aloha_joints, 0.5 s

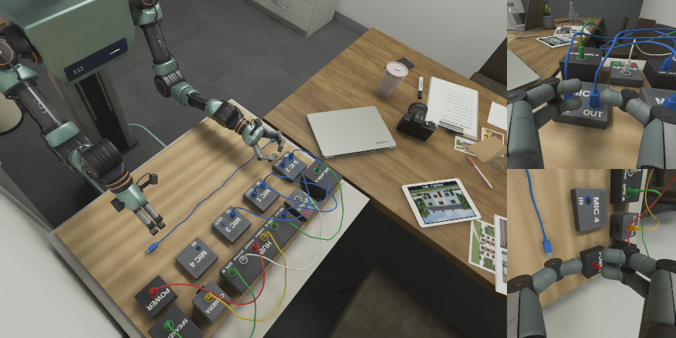R joints 42 0 96 0 -101 0, 683 -240 161, 60 -1 -80, 80 0 60, 20, tips 0 -19 129, 12 18 130, -12 18 130. L joints 19 -5 88 -24 -29 106, 744 239 86, 97 15 -18, 15 -99 -3, 21, tips 0 19 130, 12 -19 130, -12 -18 130. Torso joints 556. Base. Camera 1052 -356 1006, -30 44 -84, 74 66 8
[0.336, -0.094, 1.537, -0.413, -0.505, 1.850, 0.16, 0.000, 0.019, 0.130, 0.012, -0.019, 0.130, -0.012, -0.018, 0.130, 0.729, 0.001, 1.677, -0.008, -1.760, -0.001, 0.16, 0.000, -0.019, 0.129, 0.012, 0.018, 0.130, -0.012, 0.018, 0.130, 0.556, 0.000, 0.000, 0.000]

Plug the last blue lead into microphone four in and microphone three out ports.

[0.502, -0.100, 1.688, -0.332, -1.223, 1.271, 0.19, 0.000, 0.021, 0.130, 0.012, -0.020, 0.130, -0.012, -0.020, 0.130, 0.765, 0.005, 1.519, -0.050, -1.855, -0.014, 0.19, 0.000, -0.021, 0.129, 0.012, 0.020, 0.130, -0.012, 0.020, 0.130, 0.556, 0.000, 0.000, 0.000]
